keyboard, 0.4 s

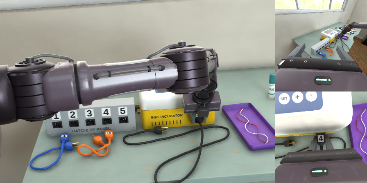R 163 648 1140, -2 89 45, 100 0 5, 26. L -459 343 961, 71 27 65, 68 -1 -74, 110. Camera 686, -3 42 90, 100 6 0

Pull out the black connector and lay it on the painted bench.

R> s10 x26 L> w1
